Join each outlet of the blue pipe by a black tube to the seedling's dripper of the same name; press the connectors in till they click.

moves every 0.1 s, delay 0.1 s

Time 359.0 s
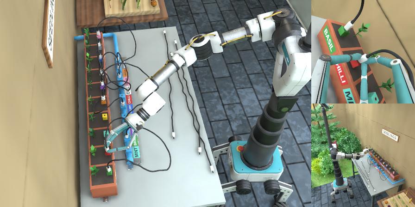C551 R448837459428539443431467565008t500490696i497510694m492508697e555788568

R501506501t500541479i464467470m549468464
R501500499t500538481i467469473m546470468
R501497499t500536483i470471476m543472471
R501496499t500534484i472472478m542473473
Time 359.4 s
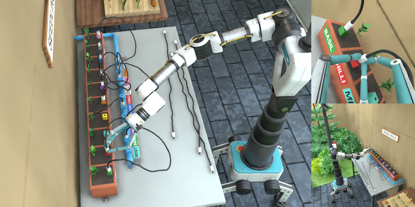C551 R448837459428540443431468565009t500489696i497510694m492507697e554788568

R502496499t500533485i473473480m541475475
Rt500533485i474474480m540476475
Rt500532486i475474482m539476476
R502497499i476475482
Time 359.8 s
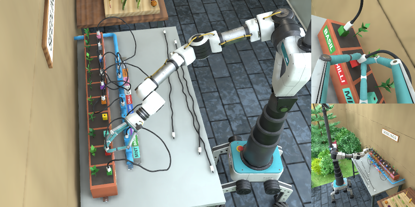C551 R448837459428541443431468564009t500489697i496509694m491507698e554787569

Rm539477477
Rt500525490i481483487m530483484
Rt500509497i494493497m511494496
Rt500499500i501500500m500500501
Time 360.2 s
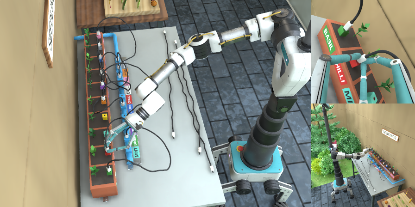C551 R448837459428541443431468564009t500488697i496509694m491507698e554787569

Rt500499500i501500500m500501500
Rt500499499i502500500m500501499
Rt500499500i502500500m500501499
Rt500495500i509502501m496503499
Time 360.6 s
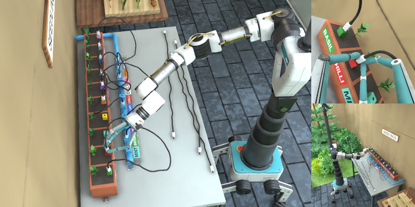C551 R448836459428540443431468564014t500485697i497511694m488508699e554787569

Rt500491502i518504504m494503501
Rt500493502i521504505m493503501
Rt500498501i520502504
R502499500499501500500i517499502
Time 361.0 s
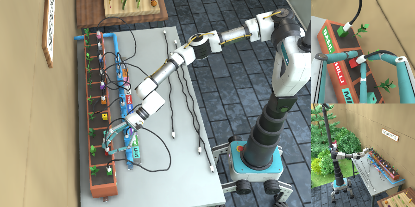C551 R448836459428540443431468564030t500477699i513514698m482511699e554787569

R502498500494503497500t500500501i514498502m498500501
R502498500489506492500t500499500
R502498501486508489500i506500501
R503498501486508489500i503500501
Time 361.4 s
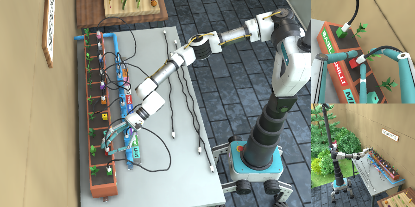C551 R447836459428540443431472567038t500477700i526512700m480512700e555789569

R505496503490506492500i500501500
R509494505i498501500
R514489509i497501499m501499499
R519484513t500502500i496501499m504498499
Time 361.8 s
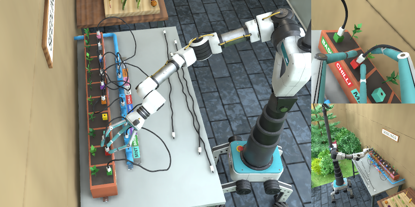C551 R449835460428540443435491576039t500476699i527512701m479512700e555792571

R524477517501500499500t500504500i493499499
R528472519503500497500
R530465521504500495500i495498500
R532461523506499493500t500507498i490495497m510494497
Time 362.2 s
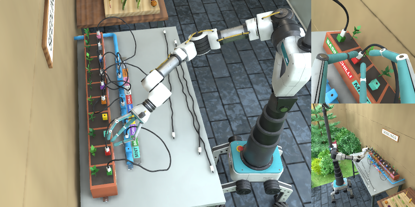C551 R456828466428542444436492576030t500480699i520511700m483510699e555792583

R534459524507499491500t500500501i498499500m500500501
R534461524509500489500t500498501m497501501
R529469519509500489500
R521477514507500491500
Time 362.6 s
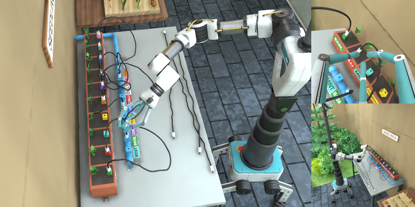C551 R467815475433552447435492575024t500481700i516509699m484509699e554783594

R512488507505499494500
hold
R502498500501500499500
hold
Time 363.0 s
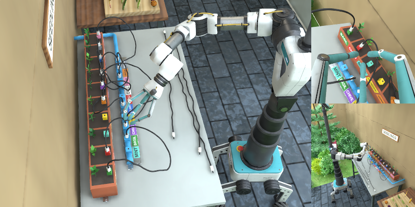C551 R473810479438561451434492574026t500480700i516510699m483510699e553776596

hold
B499499500
B491498500
B477497500
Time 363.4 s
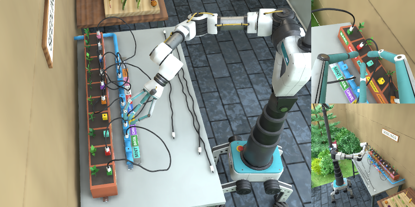C551 R473810479438562451434492575026t500480700i516510699m483510699e553776596

R504498499 B465495500
B465495500
B475497500
hold
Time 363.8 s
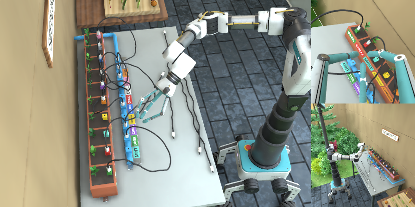C551 R487809481438561451434492575026t500480700i516510699m483510699e565776598

hold
hold
hold
hold
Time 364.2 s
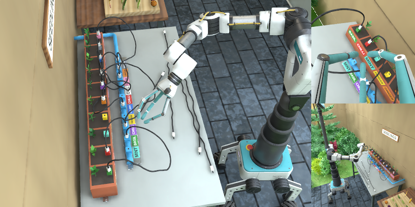C551 R487810481438562451434492575026t500480700i516510699m483510699e568776597

hold
hold
hold
hold
hold
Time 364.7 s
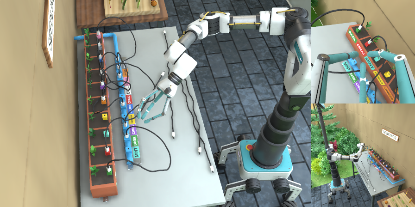C551 R487810481438561451434492575026t500480700i516510699m483510699e568776598

R503500497499500499500
R506500495497500497500
R510501492494500495500e501504501
R513501489492499493500e501504502
R516501486490499491500e501505502
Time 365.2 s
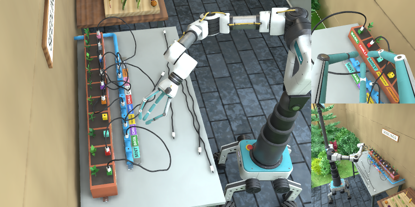C551 R490810479440562449434498575026t500480700i516510699m483510699e568777598

R519500484487499489500e502508502
R521499482485500486500e503510503
R524497480482500484500e503511503
R526494479480501481500e503512503
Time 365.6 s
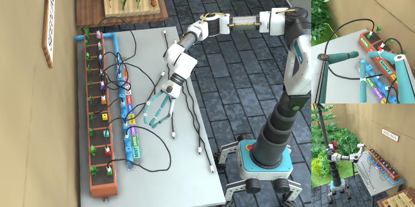C551 R496810474448561440434516573026t500480700i516510699m483510699e568779599

R526490479478501479500e504513504
R526486479476502477500e504514504
R525482480475503475500e505515504
R522477482473504473500e505516504
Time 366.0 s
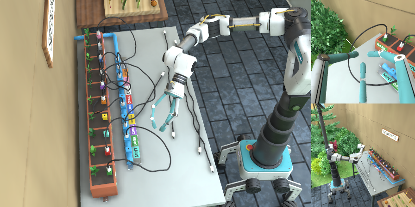C551 R506806465463554424446554564026t500480700i516510699m483510699e569783600

R519472485472505471500e506518505
R514467488470506469500e507519505
R508463492469506467500e507519505
R501460497468507466500e508518506
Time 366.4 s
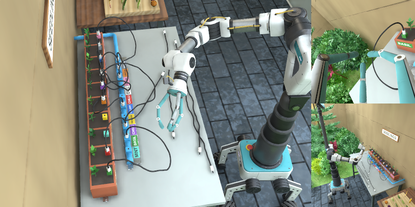C551 R513795459474536410476588542026t500480700i516510699m483510699e571787601

R494458503468508465500e508518506
R487456509468509464500e508517506
R481455514468510463500e507515506
R475457519469510463500e507513507
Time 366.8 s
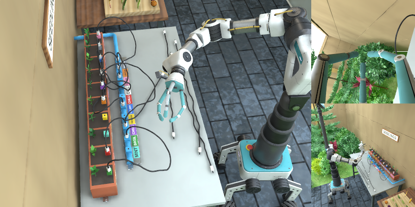C551 R510778461475511404521598506026t500480700i516510699m483510699e573792604

R469461524470511464500e506511507
R465466528471511464500e506509507
R462475530473512463500e506508507
R460484532474512463500e505506507
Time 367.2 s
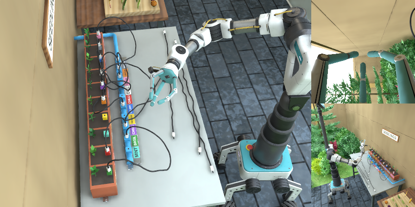C551 R500765468465492407555579473026t500480700i516510699m483510699e575794607

R459495532476512462500
R460509531479512460500
R463521530481512459500
R467531528484511458500e503499509
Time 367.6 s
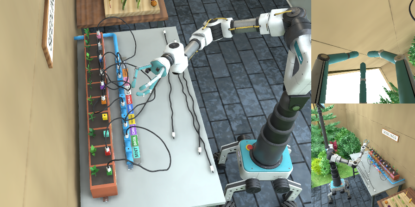C551 R482763482445488417578528444026t500480700i517510699m482510699e576795609

R474541525486510457500e503499509
R483550520488509457500e503498509
R492558517491508456500e503497510
R500562517493507455500e502495511
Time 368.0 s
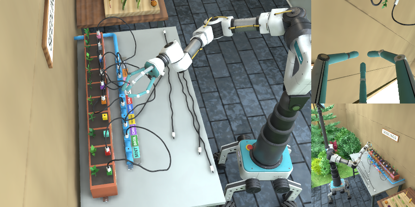C551 R472779491434507425572477434026t500480700i517510699m482510699e577795613

R509564518494507454500e502493513
R517565524496509453500e503490516
R522565538497512450500
R526560558499517448500
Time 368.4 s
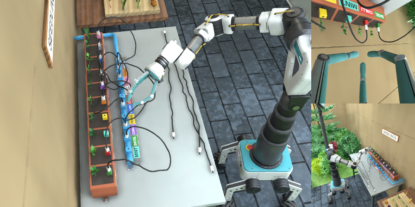C551 R475804500439538430540439432027t500480700i517510699m482510699e579794617

R527551577501523449500
R527537591504528453500
R527524598506531458500
R527513601507533462500
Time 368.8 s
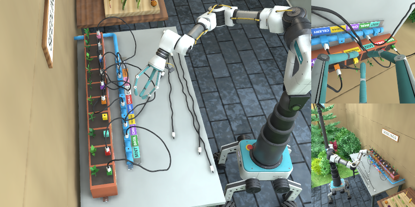C551 R485824528455571446480433429027t500480700i517510699m482510699e583788629

R529505601507534467500
R531498598508534471500
R534493593508533474500
R535489586509532477500
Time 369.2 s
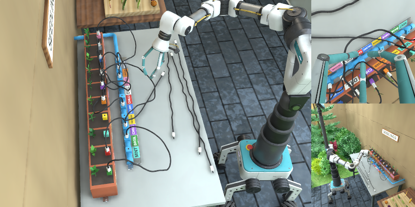C551 R494828561467588465435453441027t500480700i517510699m482510699e590781641

R536487578509530480500
R536485570508528483500
R536484562508525485500
R534485554507523487500
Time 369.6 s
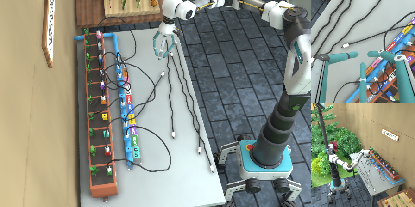C551 R509824595483598486406480471027t500480700i517510699m482510699e597774651

R531485546507520488500
R528487538506517490500
R524488531505514492500
R520490524504511494500
